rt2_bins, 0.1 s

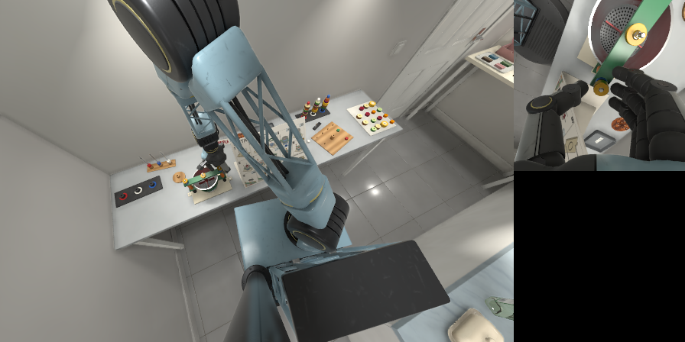R 464 286 181, 0 -1 -100, 77 63 0, 38, tips 0 -31 176, 30 29 178, 0 30 178, -30 29 178. Base. Camera 2 189 984, 44 -10 -89, -22 -97 0

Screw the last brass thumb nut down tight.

0 128 128 128 129 128 170 193 128 128 128 128 128 128 128 128 128 128 128 128 128 128 128
